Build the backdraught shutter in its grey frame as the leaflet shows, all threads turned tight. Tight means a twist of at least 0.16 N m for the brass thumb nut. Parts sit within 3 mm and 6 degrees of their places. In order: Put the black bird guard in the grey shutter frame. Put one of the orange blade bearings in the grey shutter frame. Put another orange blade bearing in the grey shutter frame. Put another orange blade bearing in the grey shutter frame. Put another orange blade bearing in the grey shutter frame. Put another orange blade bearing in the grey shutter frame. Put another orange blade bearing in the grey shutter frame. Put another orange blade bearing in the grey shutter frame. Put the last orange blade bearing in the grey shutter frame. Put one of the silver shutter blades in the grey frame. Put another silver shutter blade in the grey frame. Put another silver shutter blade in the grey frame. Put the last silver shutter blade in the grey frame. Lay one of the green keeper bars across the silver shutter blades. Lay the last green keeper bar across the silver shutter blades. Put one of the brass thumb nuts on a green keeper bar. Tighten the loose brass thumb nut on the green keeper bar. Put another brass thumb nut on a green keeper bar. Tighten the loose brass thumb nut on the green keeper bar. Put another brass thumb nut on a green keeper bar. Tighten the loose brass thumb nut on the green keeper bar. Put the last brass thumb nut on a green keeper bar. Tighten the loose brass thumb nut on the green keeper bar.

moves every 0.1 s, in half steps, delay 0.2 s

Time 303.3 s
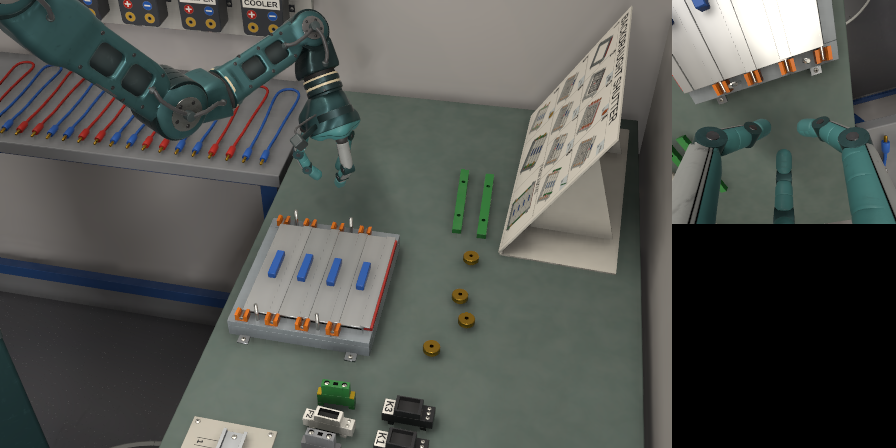C541 R489727543501600501452500588034t500475652i522513652m478513653e432670513

B550499476
R509506503 B557499474
B560498472
B560498471
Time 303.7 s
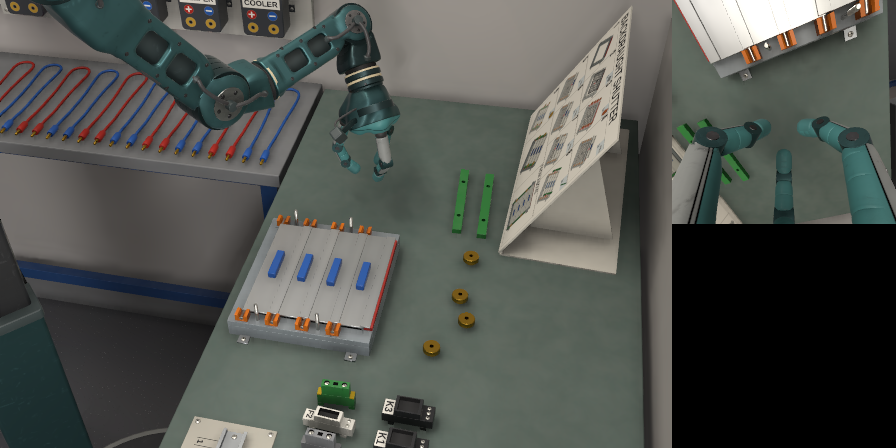C541 R509727547501600500457500590034t500475652i522513652m478513652e447670519

B556499474
B549499478
B539499481
R497498500 B527499487
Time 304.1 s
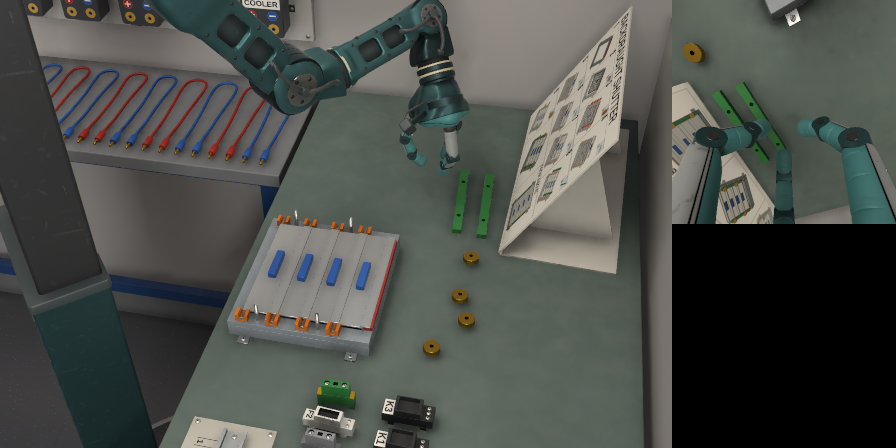C541 R537727549500600500465500594034t500475652i522513652m478513652e473670527

B514500495
hold
hold
hold
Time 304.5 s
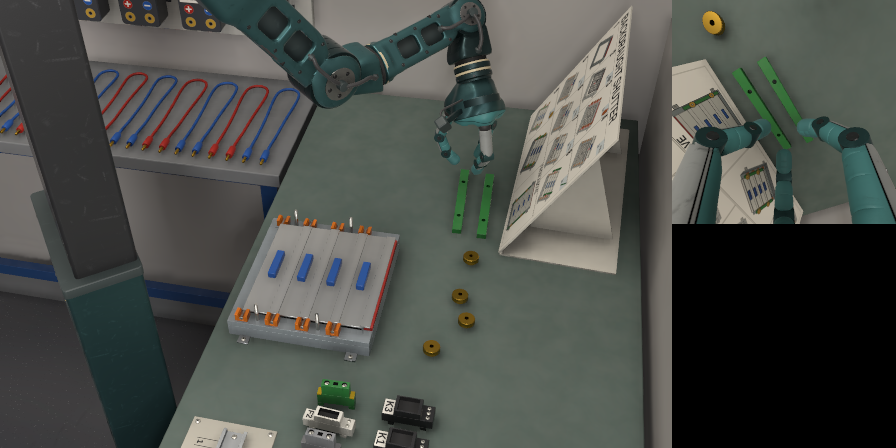C541 R548728550500600500468500595034t500475652i522513652m478513652e486670530

hold
hold
hold
hold
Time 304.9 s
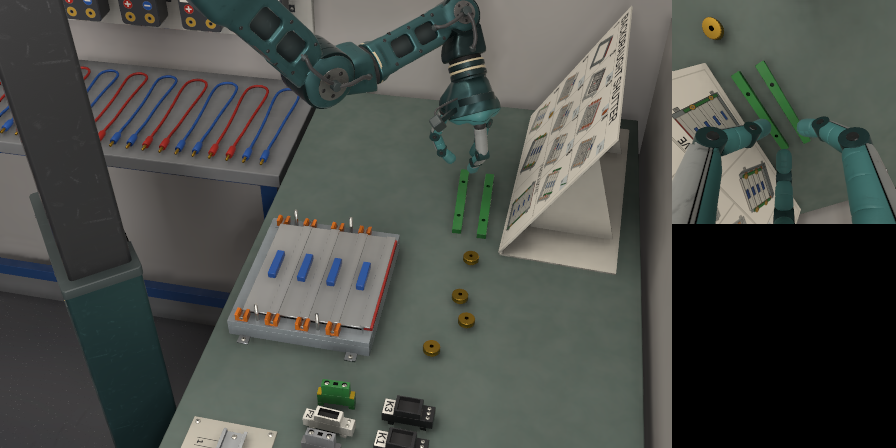C541 R547727550501600500468500595034t500475652i522513652m478513653e486670530

hold
R496518498t500498500i501501500m499501500
R497542500i502501500
R500562503t500498500
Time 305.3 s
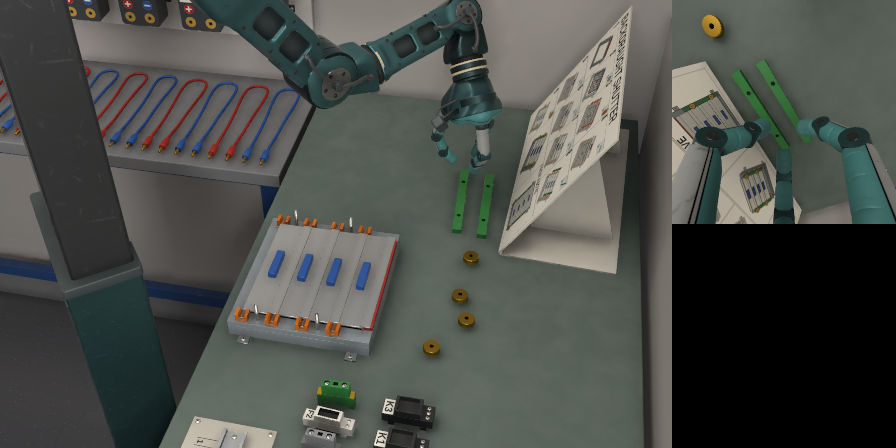C541 R547728550501600500468500595034t500475652i522513652m478513652e486670530

R501572504
R501570501
R500558500
R499542499
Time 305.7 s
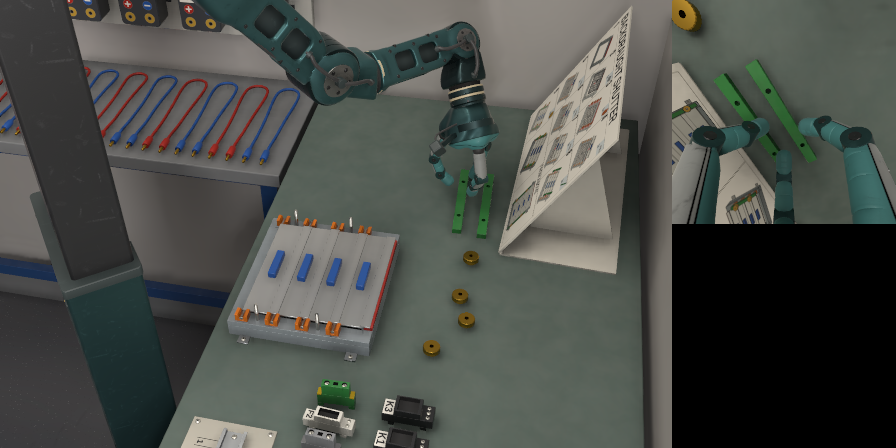C541 R547742550500600500468500595038t500473652i524514652m477513653e487669531

R499528499
R500514500
R500506500
Rm499501500
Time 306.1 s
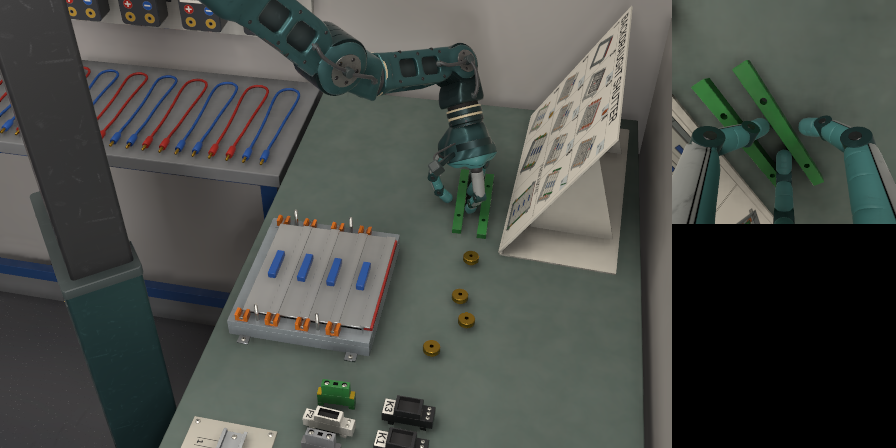C541 R547749550500600500468500595037t500473652i524514652m477513652e490666533

Ri500500501
Rt500502501i499499501m502499501
Rt500508501i494496501m507496501
Rt500512500i490494500m510494500
Rt500509500i489494500m507496500
Rt500504498i495497498m506497498
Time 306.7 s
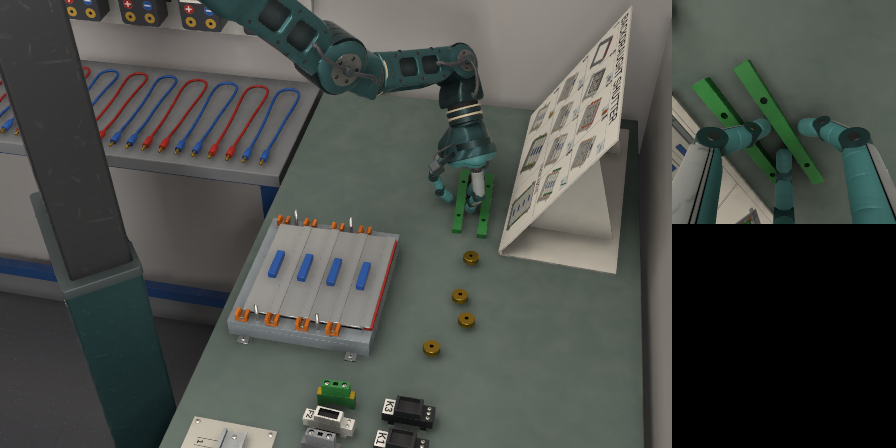C541 R547749550501600500468500595031t500477653i521512653m480512653e490666533

Rt500505497i492495496m508495496
R500506500t500507496i491495494m510494494
R499488499
R497466497i491495496m507496496
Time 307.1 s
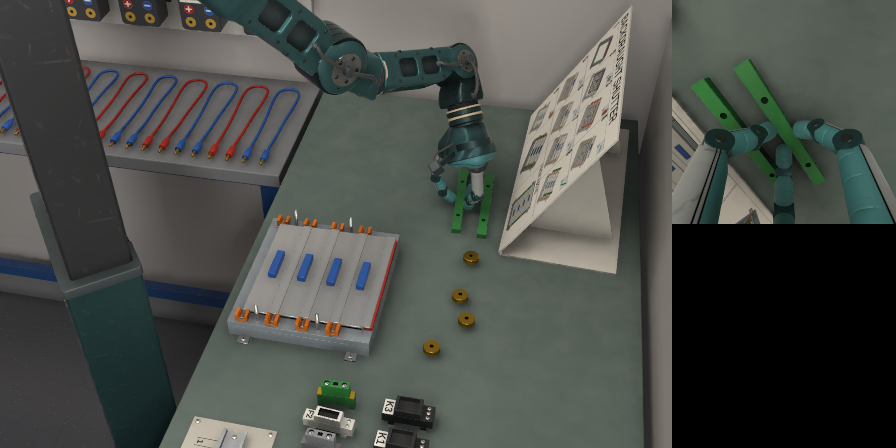C541 R547749550500600500468500595020t500483652i517510652m485508652e490666533

R497438500
R496418498500498500500t500504498
R487420498500488500500
R480436499500478500500
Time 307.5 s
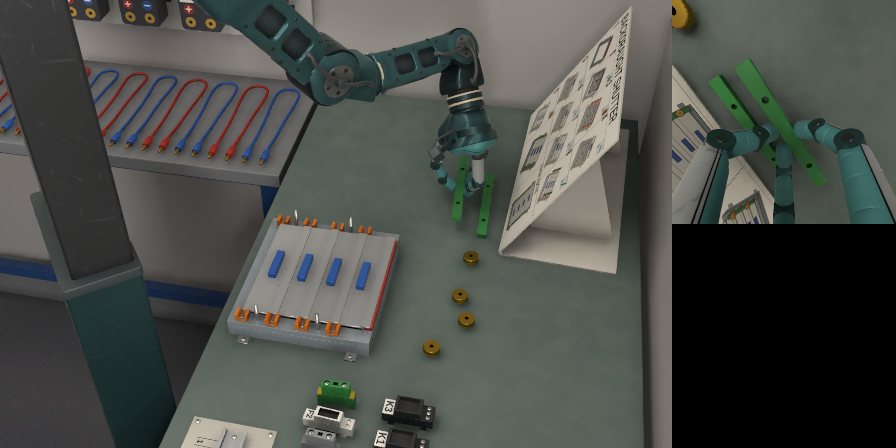C541 R546740550501600500468500595017t500485651i518510652m487507651e487669531

R473464500500470500500
R470488500500466500500
R469500499499464501500
R467500500500464500500
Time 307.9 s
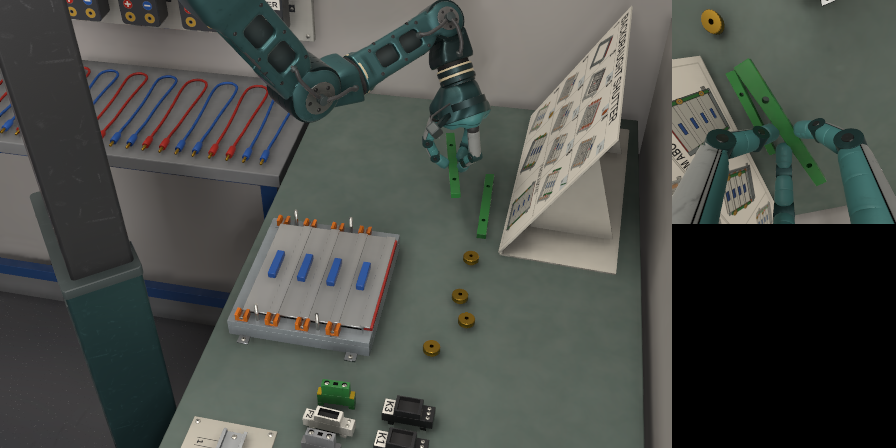C541 R542729550501600501451500587017t500485651i518510652m487507651e480674527

R467500500500464500500
R469500499500464500500
R470500500500464500500
R470500500500464500500
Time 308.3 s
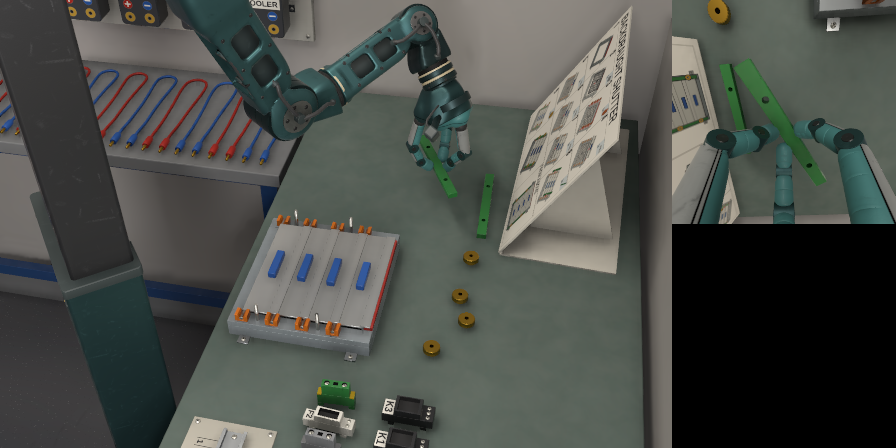C541 R535728550501600501430500571017t500485651i518510652m487507651e471679523

R470500500500464500500
R469502499500464500500
R469502499501464501500
R470500500501464501500
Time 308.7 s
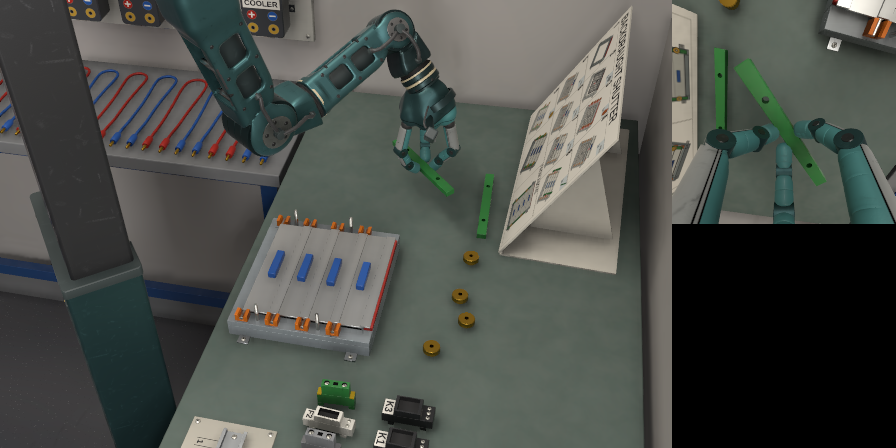C541 R528728550501600501413500549017t500485651i518510652m487507651e463682518

R470500500500466500500
R470500500500466500500
R470500500500464500500
R470500500500464500500
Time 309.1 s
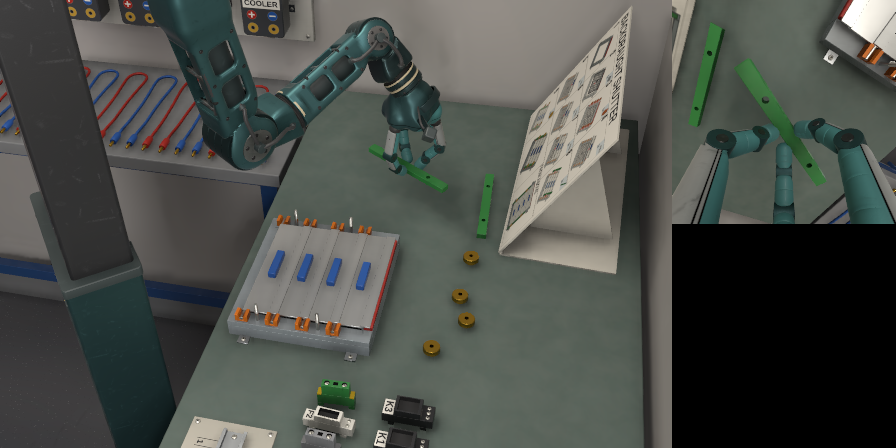C541 R521729550500600501403500524017t500485651i518510652m487507651e456684512

R470500500500464500500
R470500500501464501500
R472500499501464501500
R472500499501466499500
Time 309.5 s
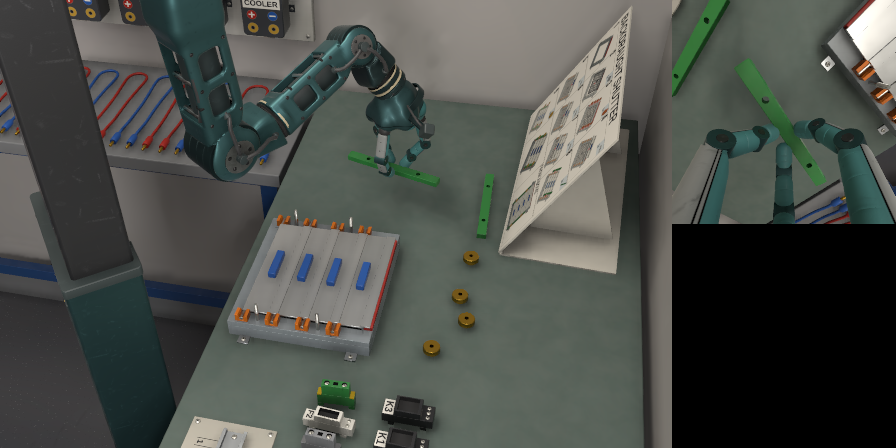C541 R515729550500600500400500496017t500485651i518510652m487507651e450685507

R472500499500466500500
R473500500500468500500
R480500499501476501500
R486500499501484501500
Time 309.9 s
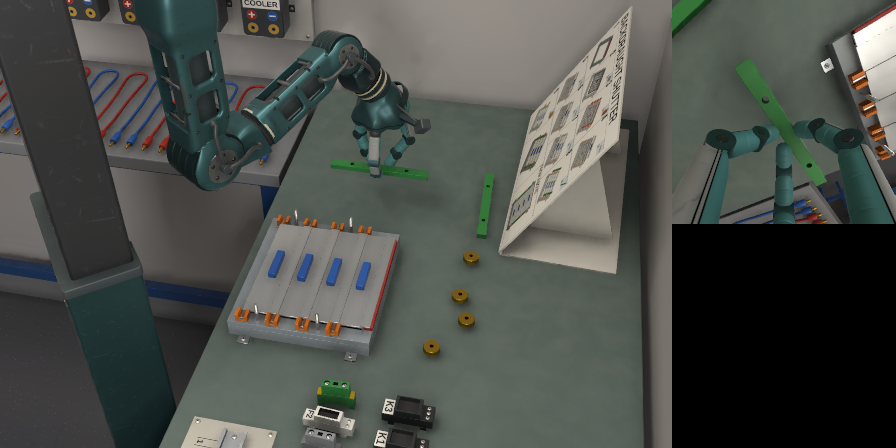C541 R509729550500600500404500470017t500485651i518510652m487507651e444686502

R494500500500490500500
hold
R500500500
hold
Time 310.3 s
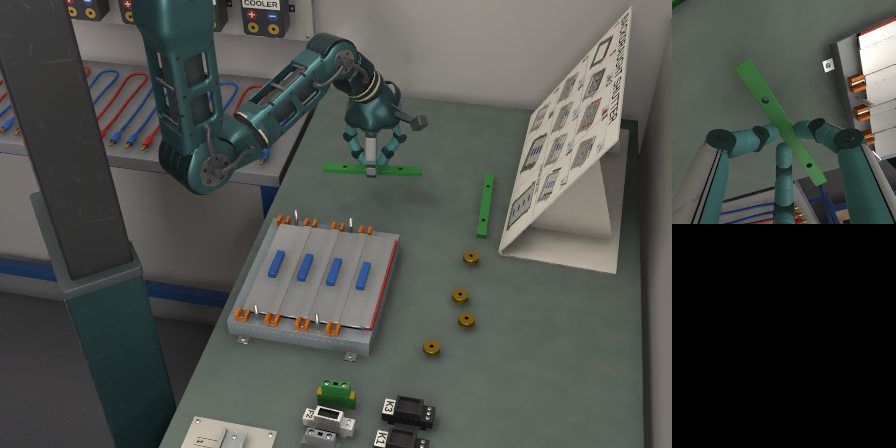C541 R506729550500600501408500460017t500485651i518510652m487507651e442685500

B499500500
B491500495
B476500486
B461501478
B452501472
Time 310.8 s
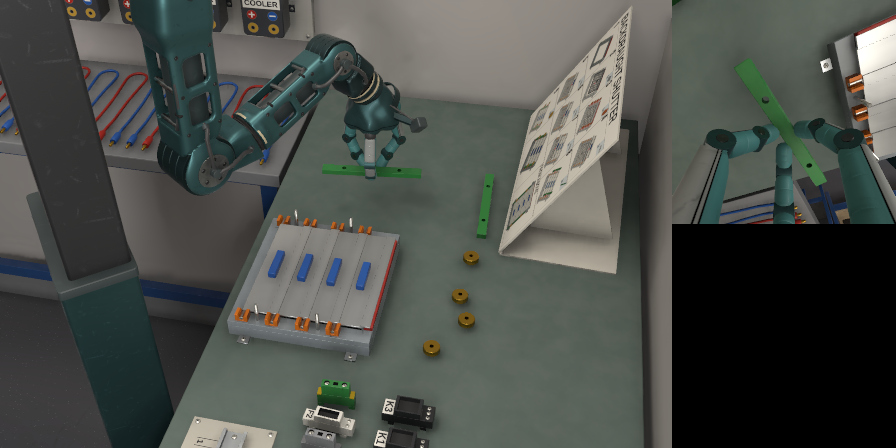C541 R505729548499600501408499461017t500485651i518510652m487507651e440685499

B449501471
B452501473
B462501478
B477500487
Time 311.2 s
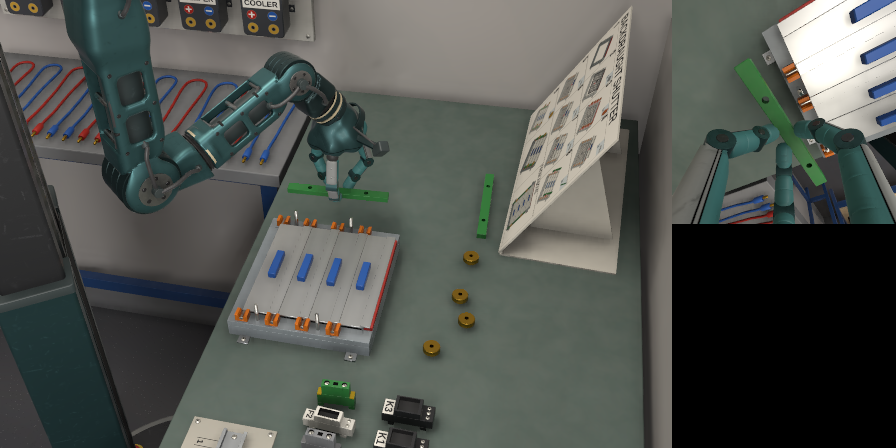C541 R489728532500600501405500469017t500485651i518510652m487507651e423685491

hold
hold
hold
hold
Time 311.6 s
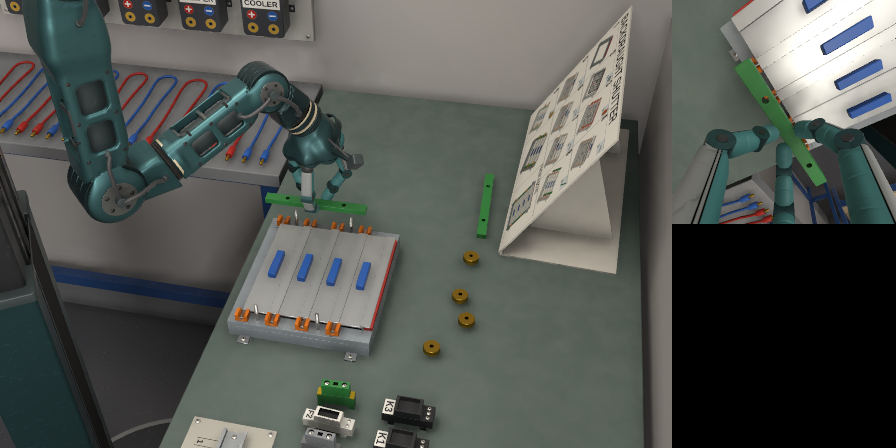C541 R483728527500600501404500472017t500485651i518510652m487507651e412685486

hold
hold
hold
hold
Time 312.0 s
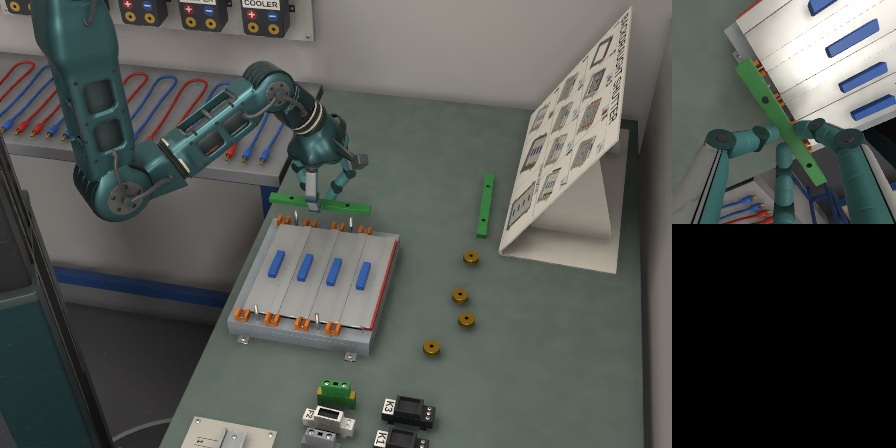C541 R483729528500600501404500472017t500485651i518510652m487507651e413685487

hold
hold
R502508501494500500500
R505516504492500501500
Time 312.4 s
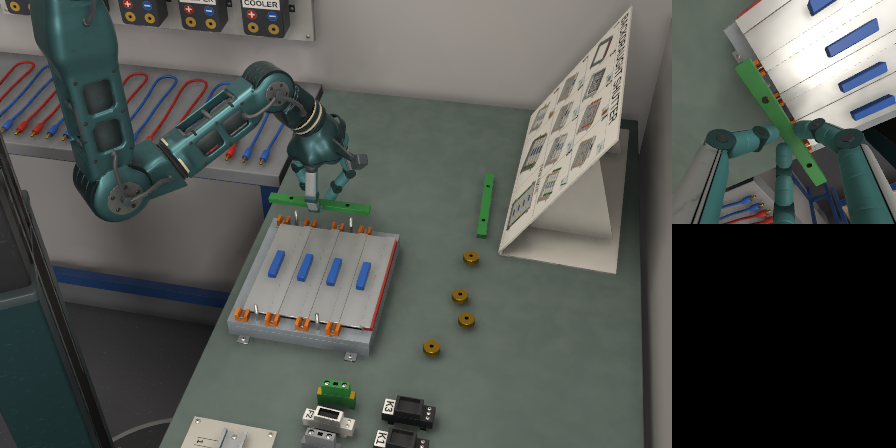C541 R484729528499600501404500472017t500485651i518510652m487507651e413685487

R508520506492502501500
R509518505492502501500
R506510502
R502502501
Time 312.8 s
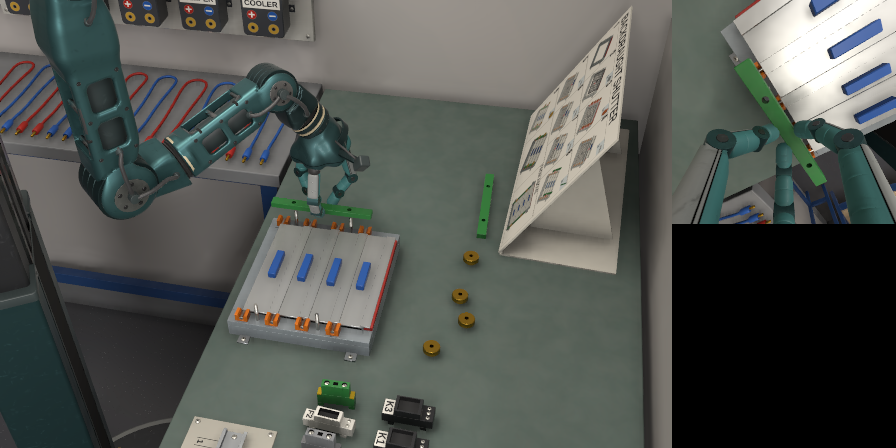C541 R485732528499600495404498473017t500485651i518510652m487507651e415686488

hold
hold
hold
R500502500
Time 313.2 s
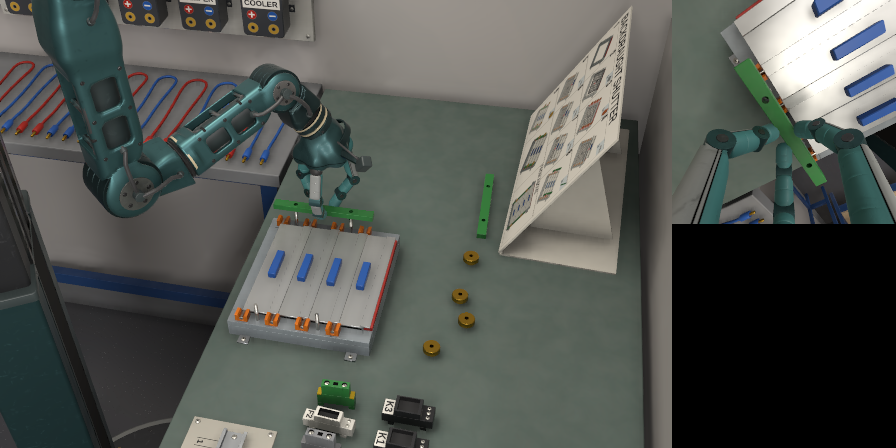C541 R485733528499600494404497473017t500485651i518510652m487507651e416686489

R500504500
R500504497
R500504497
R498502499
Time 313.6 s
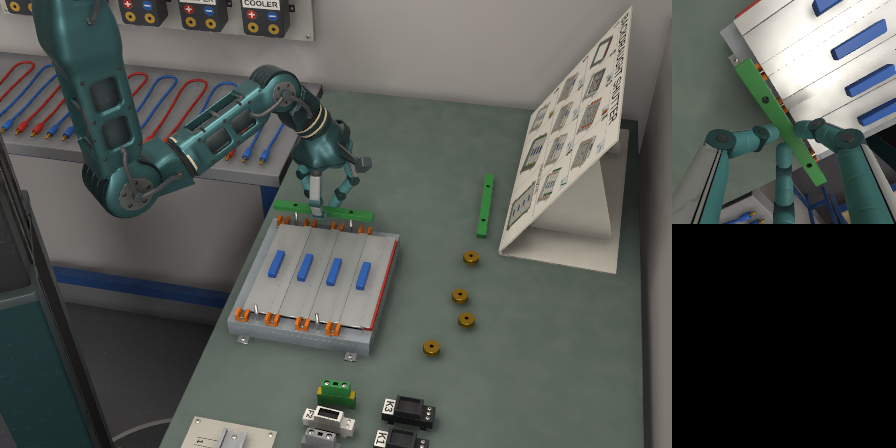C541 R485733528499600494404497473017t500485651i518510652m487507651e416686489

R497502500
hold
R500502503
hold
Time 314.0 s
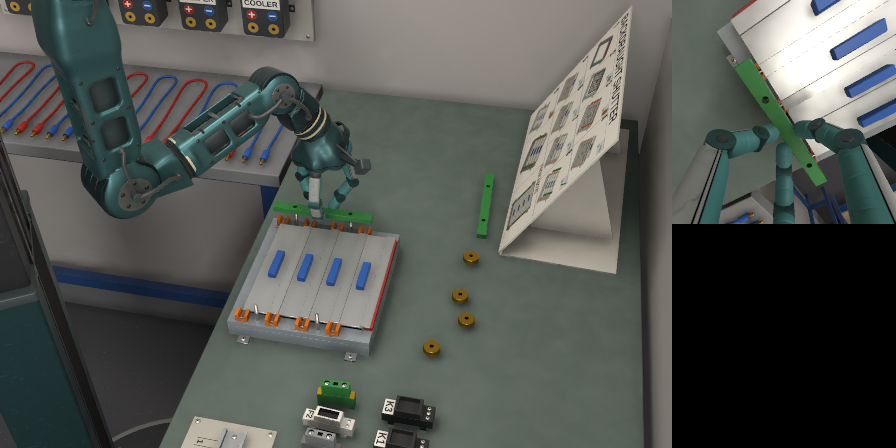C541 R485734528499600494404497473017t500485651i518510652m487507651e416686488

R502500501
R502500501
R503502500
R501512498
R498522499
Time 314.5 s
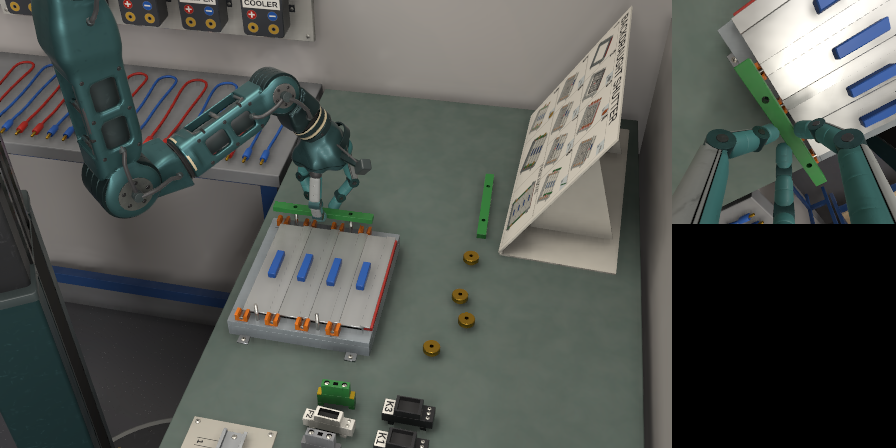C541 R485734529499600494404497473017t500485651i518510652m487507651e416686488

R498524499
R500518500
R500510500
hold
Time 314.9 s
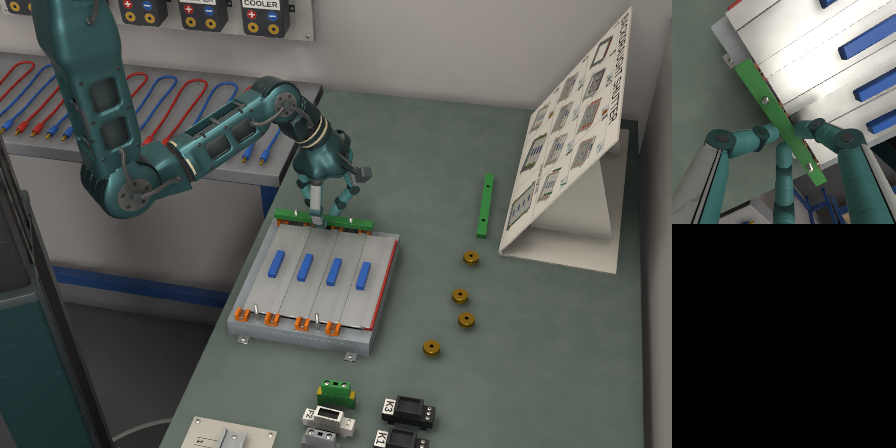C541 R485739528499600494404497473017t500485651i518510652m487507651e416686488

hold
Rt500502499i491495496m504497498
Rt500497500i496498498m499500500
Rt500492502i501501500m494504502
Rt500491502i503502501m492505502
Rt500492502m491505502
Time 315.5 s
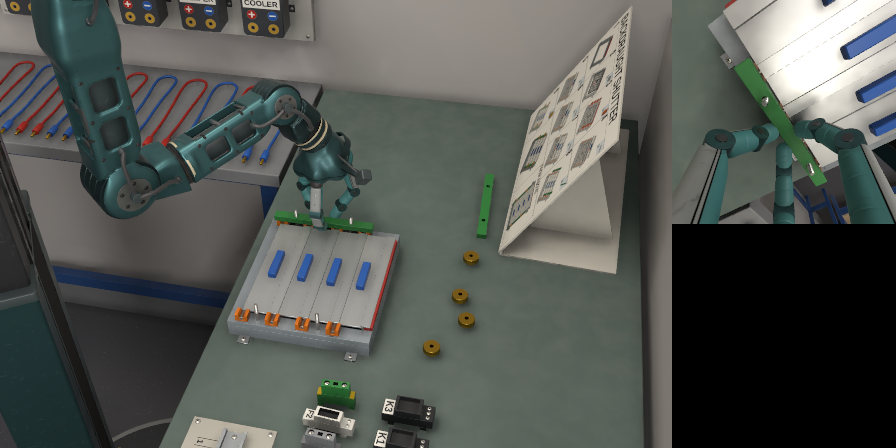C541 R485739528499600494404497473019t500484651i518511652m487508651e416686488

Rt500496500
Rt500499500m498501500
hold
R500488500
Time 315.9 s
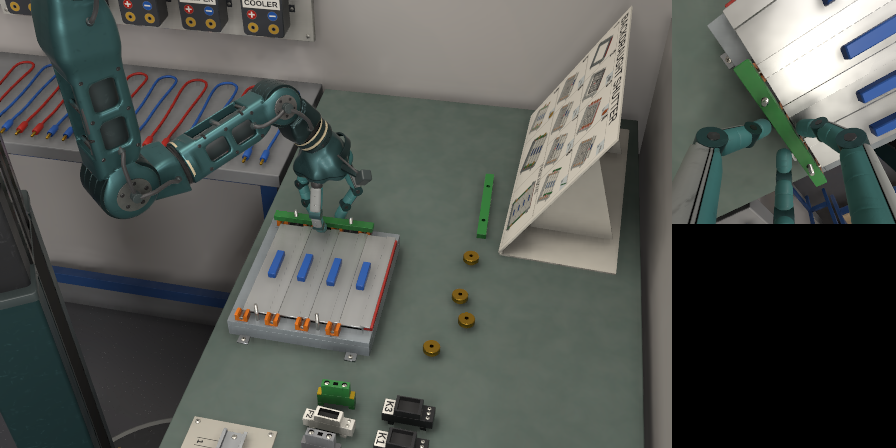C541 R485739528499600494404497473033t500475652i521512653m478513653e416686488

R500466500
R514450512500504500500
R537444528501510498500
R560454547503514500500
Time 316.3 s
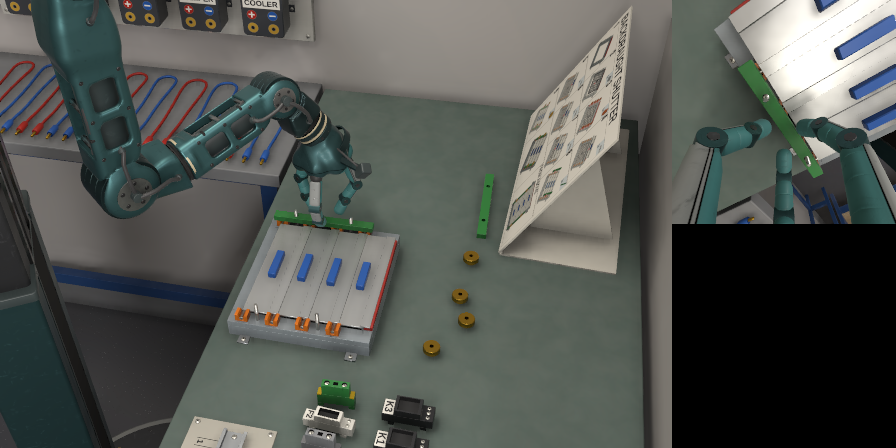C541 R485735529499600494404497473033t500475652i521512653m478513652e416686488

R576480559503520500500
R585496566503522500500
R585500566504524498500
R581498565504524498500
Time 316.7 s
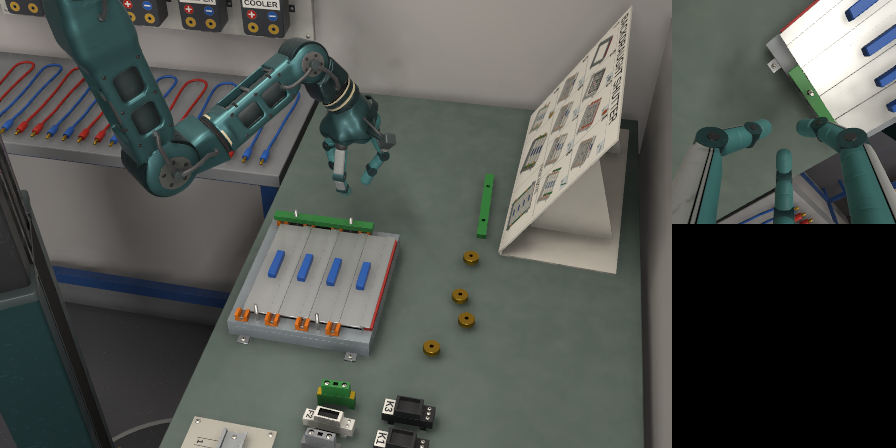C541 R499727539499600496401498486033t500475652i521512653m478512652e429684498

R578498563504522498500
R567498554504520495500
R550500540503516497500
R530500523501508498500
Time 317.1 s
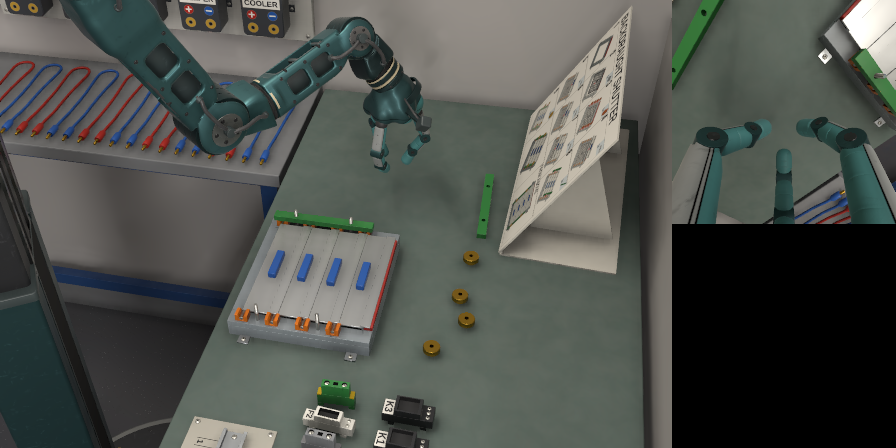C541 R516727553499600499400499503033t500475652i521512653m478512652e446677512

R514500509
hold
hold
hold
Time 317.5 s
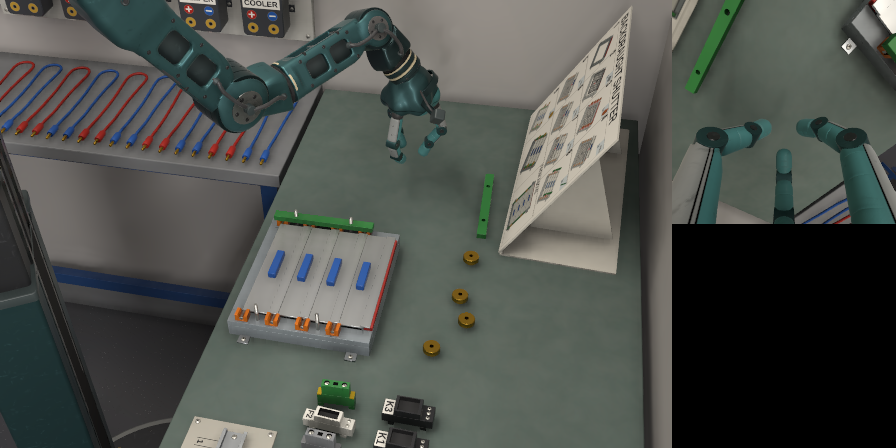C541 R522727558500600500400500508033t500475652i521512653m478512652e453672518

hold
B501500499
B510500493
B525500482
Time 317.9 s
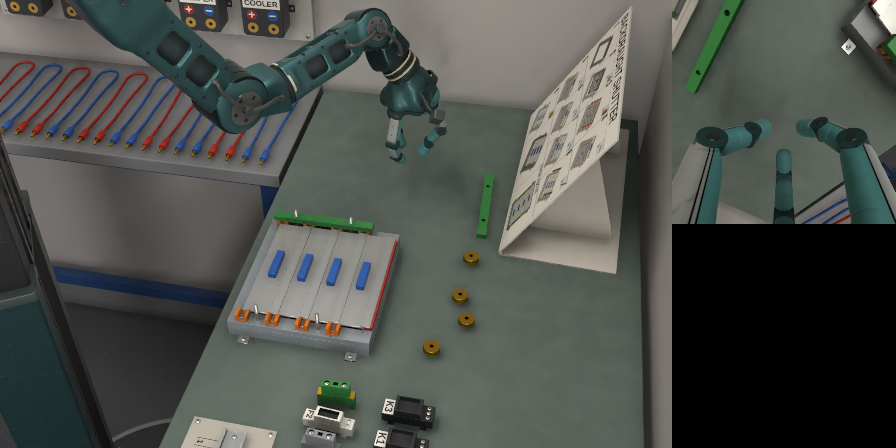C541 R522727558500600500400500508033t500475652i521512653m478512652e453672518

B539499473
B546499468
R513508500500502503500 B546499469
B537499475
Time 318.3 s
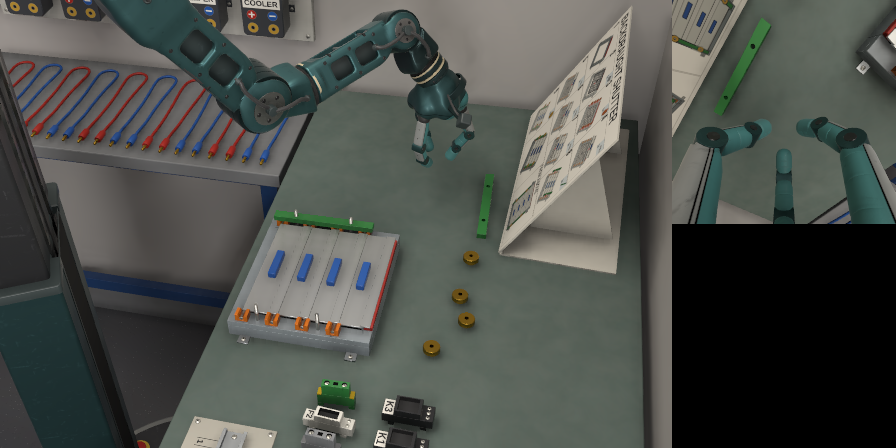C541 R537727552501600500401501515033t500475652i521512653m478512652e464672518

B521500485
R484490499
hold
hold
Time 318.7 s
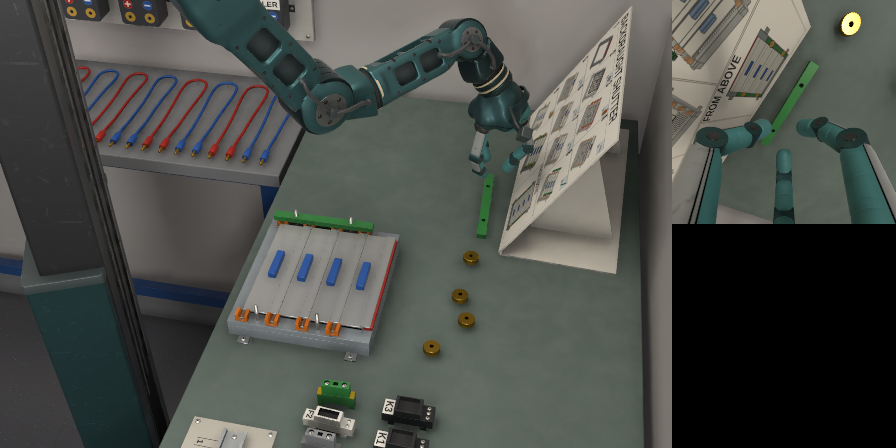C541 R557728547498600500402499522033t500475652i521512653m478512652e482672517

hold
hold
hold
hold
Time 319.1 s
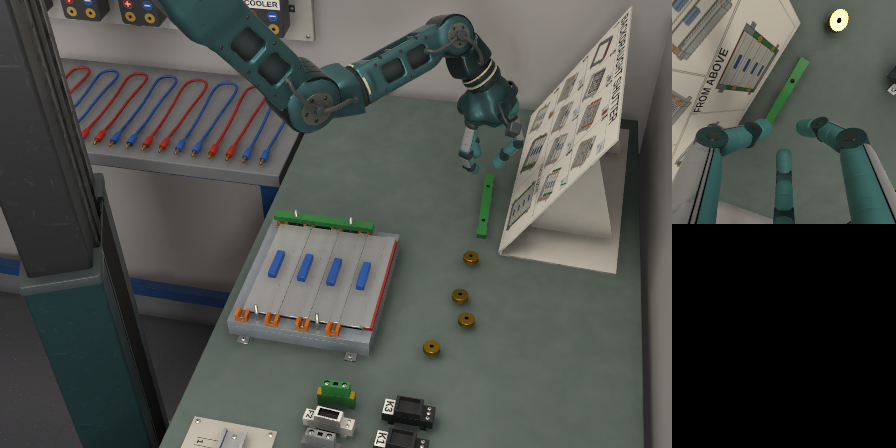C541 R554727547500600500402500522033t500475652i521512653m478512652e481672517

R496496500
hold
hold
R502522501t500497500i503502499m498501500
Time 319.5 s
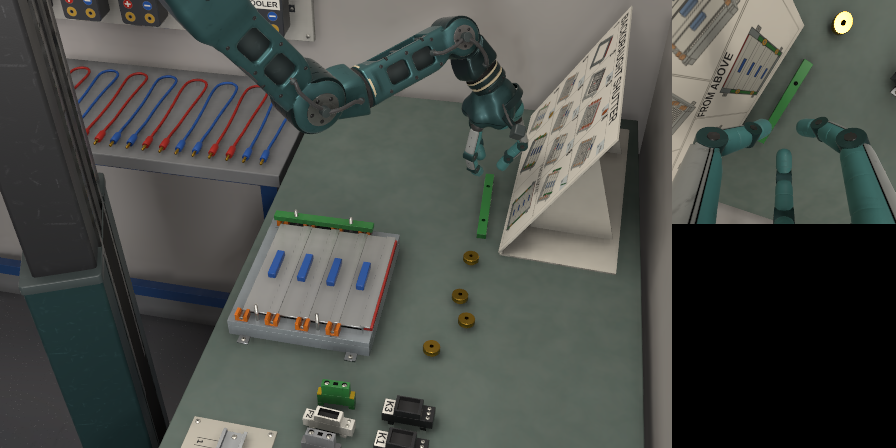C541 R555727547500600500402500522033t500475652i521512653m478512652e482672517

R500544500
R498562499i502501500
R496572500
R496570500
